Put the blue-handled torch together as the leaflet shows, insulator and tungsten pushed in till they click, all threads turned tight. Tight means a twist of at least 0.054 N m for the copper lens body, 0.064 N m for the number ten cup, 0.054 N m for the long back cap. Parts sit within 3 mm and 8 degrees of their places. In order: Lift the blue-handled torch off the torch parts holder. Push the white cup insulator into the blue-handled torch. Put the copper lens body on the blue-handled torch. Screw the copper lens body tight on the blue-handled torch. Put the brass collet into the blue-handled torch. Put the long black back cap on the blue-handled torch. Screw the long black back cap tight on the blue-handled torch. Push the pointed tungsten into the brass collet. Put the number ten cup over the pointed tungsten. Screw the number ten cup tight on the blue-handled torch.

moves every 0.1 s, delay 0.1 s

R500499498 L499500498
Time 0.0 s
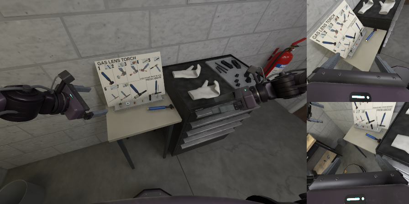C549 R565598331425564518549535580110e632562245 L447589330536567565566531431110e372567237

B504499504
B513497515
B525495529
B535494540
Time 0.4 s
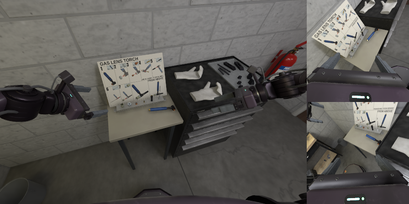C549 R565598332425564518549535580110e632562244 L447589331536567565566531431110e372567239

B542493547
R499501503 B545493550
B543493549
B536494541
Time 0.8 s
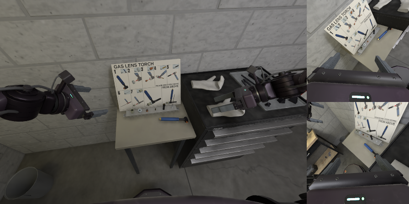C549 R565599332425564517549535580110e632561240 L447590330536568564566531431110e371567236

B526496530
B514498516
hold
L498498495
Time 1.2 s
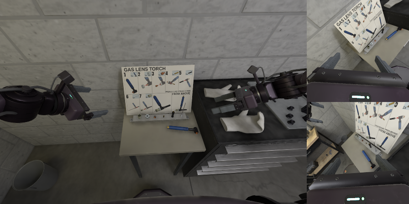C549 R565598330425564517549535580110e632563243 L447590329536568564566531431110e372566235

hold
hold
hold
hold
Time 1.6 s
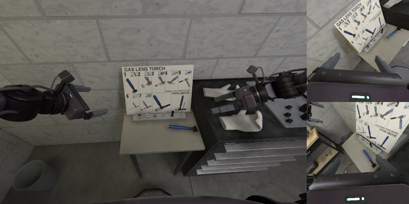C549 R565598332425564518549535580110e632562246 L447589330536567565566531431110e372567238

hold
hold
hold
hold
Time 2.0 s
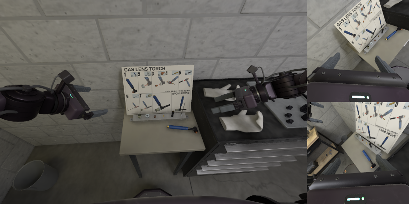C549 R565598331425564518549535580110e632562245 L447589330536568565566531431110e372567237

R500501499502499498460 L506504500499502500460
R501504499505498496460 L515510501498503501460
R502508499509496493460 L528517502497506502460e512524537
R503511498512495490500 L540523502495509502460e516521546
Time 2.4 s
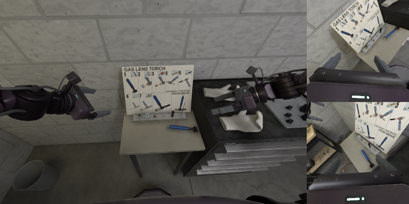C549 R565600332427566520548529583105e632562245 L452593331537569562563530428097e373569241

R503511498513494488460 L547526503495510502460e519513548
R503511498512494488460 L549528502495511502460e520507545
R502508498509495491469 L549529502494512502471e523504544
R501504498506497495500 L548530502494511502500e529508543
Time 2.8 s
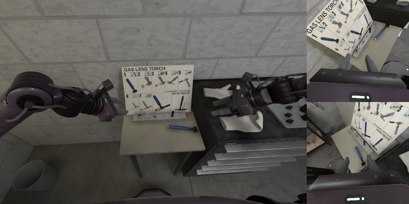C549 R566605331437573526543505590047e631567243 L472605332544575549549526417040e380576261

R500501498503499497500 L549529502494511502500e533514540
L549529502495512501500
L549529503495512501500
L548529502495511500500
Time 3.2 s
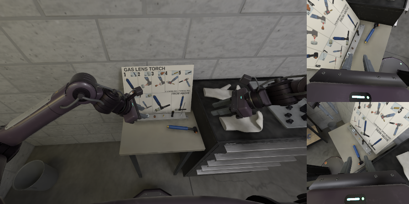C549 R567606331440575528542500591038e631568242 L494618334549580534533519408032e394581278

L548528502495511500500
L548528502495511500500
L548527502495512499500
L548528503495512499500
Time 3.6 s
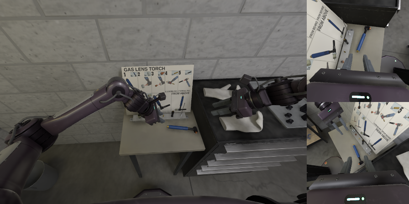C549 R567605331440575528542500591038e631568242 L516631336553583519516512402032e412586289

L548528503495511499500
L547527503495511499500
L545526502496511498500
L542524502496510498500
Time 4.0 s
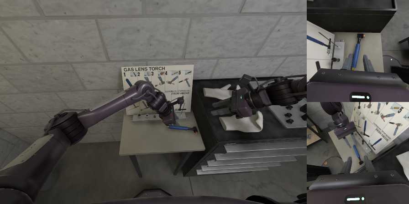C549 R566605331440575528542500591038e631568242 L537643337555583502498504400032e433587296

L532521501497507498500
L522516500499504498500
R498499498 L511510500500502499500
L504504499
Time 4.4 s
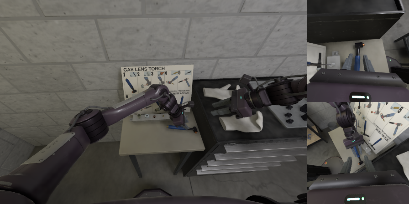C549 R566605331440575528542500591038e630568242 L550652338557582493488500401032e450586298

L500501499
hold
hold
hold
hold
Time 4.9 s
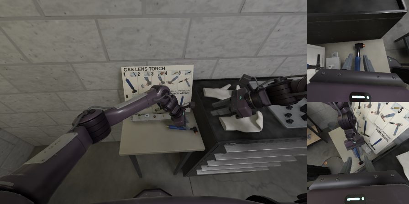C549 R566605331440575528542500591038e631568242 L551653338557582493488500401032e453586298

hold
R498499497 L498498498
L498498497
hold
hold
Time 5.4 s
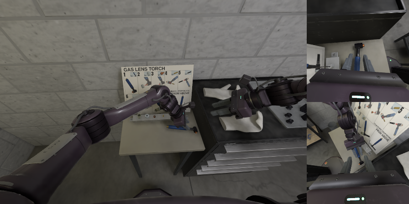C549 R566605331440575528542500591038e630569242 L551653338557582493488500401032e452586298

hold
L501502498
L504505497
L507509496
L510513496
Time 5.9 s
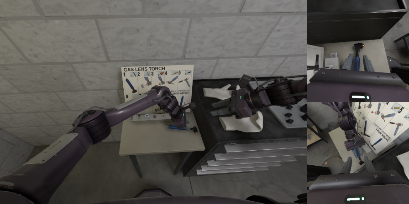C549 R566605331440575528542500591038e630569242 L552654338557582493488500401032e454586298

L510514497
L508512497
L504507497
L501504498
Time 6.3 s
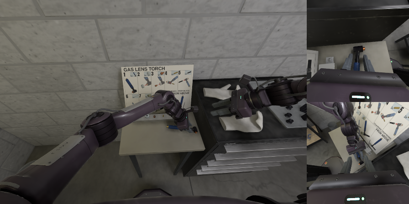C549 R566605331440575528542500591038e630569242 L556660337557582493488500401032e459587296

L500501499
hold
hold
L499499499500500500468
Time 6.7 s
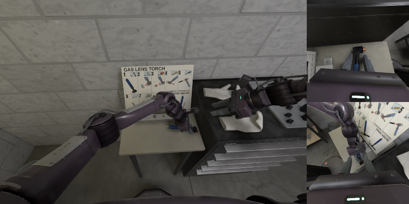C549 R566605331440575528542500591038e630569242 L557662337557582493488500401032e461587296

hold
hold
hold
hold
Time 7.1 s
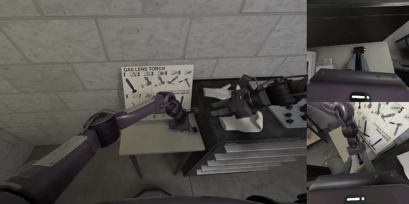C549 R566605331440575528542500591038e630569242 L557662337557582493488500401014e461587296

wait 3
L498495498
L498492498
R499498498e499503503
Re498507503
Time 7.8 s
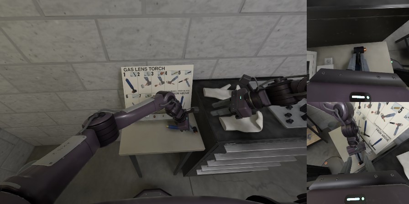C549 R566605331440575528542500591038e630569242 L557660337557582493488500401013e460587296

Re498508504 L500498498
R499500498 L498495498499499500500
R497501499500499500500 L493488497497498499500
R492502500 L486483494495495498500
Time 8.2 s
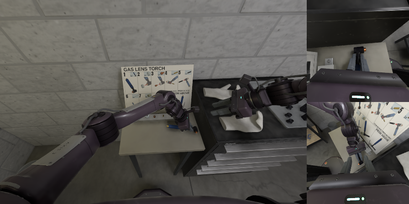C549 R566605331440574528542500591038e629572243 L557659337557582493488500401013e460587296

R484505504500498499500 L478484492492492496500
R479509506500497499500e503477514 L473486491489491496500e471514494
R479510506500497499500e499493517 L475488492490492496500
R481509506e495511518 L481492493492493497500
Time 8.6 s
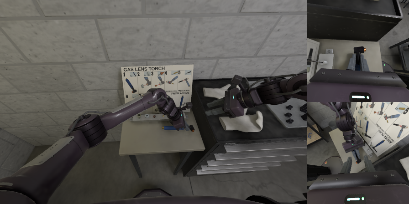C549 R560608333439575526539500592038e631566246 L549653334562578490499488401013e447591296

R482509506500498499500e491524521 L484493493492494498500
R481510505500497499500 L485493493492494498500
R478510506500496499500e488521524 L482492494492494497500
R468515510500495499500e485518530 L472490491488491496500
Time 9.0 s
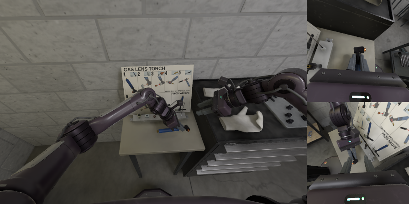C549 R552613336439576524536500593038e627573255 L541649332566574488509476403013e439595293

R457520514500494498500e479516540 L463487489484488496500
R452524516500494498500e474517542 L458486489482488496500e465504487
R452525516500494498500e471515540 L458486488481488495500e463498488
R454526516500494498500e469513538 L460486488480488495500e462493488
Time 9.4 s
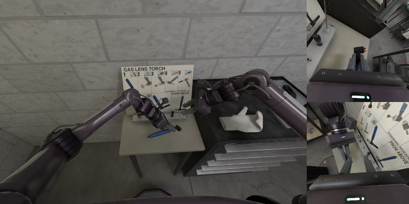C549 R536621342439577518528500596038e619580270 L527645328572567483522455413013e425599287

R455526516500494498500e465513536 L460485488480489496500e465493487
R455528516500494499500 L459485488480490497500e467491487
R455528516500494499500 L459486488479491497500e470490486
R457528515500494499500 L461486489480491497500e472488487
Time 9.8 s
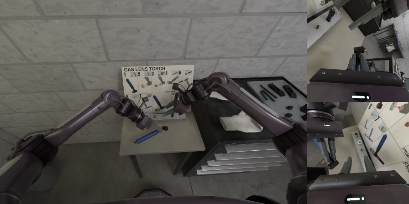C549 R516634350439579511518500598038e605586285 L510639323579557478532430436013e408596280

R460527514500494499500 L465487490482492497500e476488487
R469524510500496499500 L474491492486495498500e483489492
R479518506 L484494494491497499500e489490497
R490511502500499500500 L493496496e495493500
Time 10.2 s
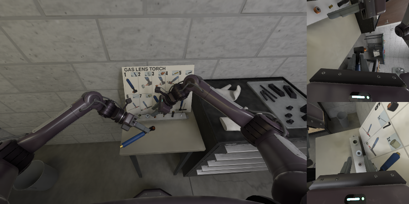C549 R499646356440580505509500600038e589589295 L495634319584547474535415461013e398591273

R497504500 L499498498499500500500
R500501499
hold
hold
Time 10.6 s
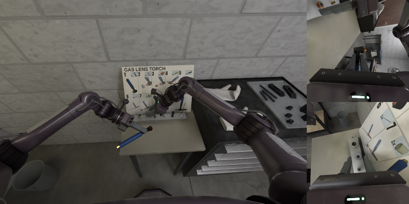C549 R496649357440580505508500600038e585590297 L493633318585545473535413465013e396590273

R500499499
hold
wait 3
L502499499
R502499499
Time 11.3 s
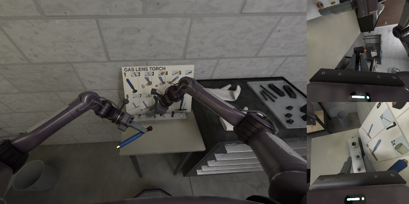C549 R496649357440580505508500600038e585590297 L493633318585546473535413465013e396590273

hold
hold
hold
R497504498
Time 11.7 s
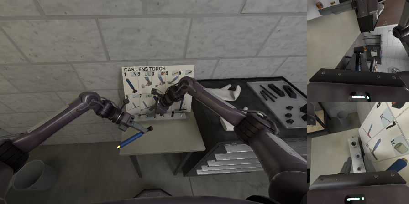C549 R496649357440580505508500600038e585590297 L493633319585546473535413465013e396590273

R494509498
R491514499
R489515500
R491512499
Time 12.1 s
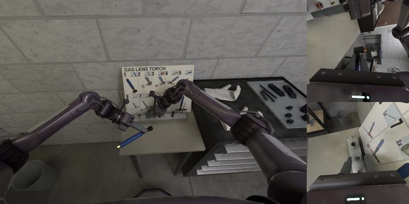C549 R493654357440580505508500600038e582591297 L493633319585546473535413465013e396590273

R496506499
R498502499 L501499498
hold
hold
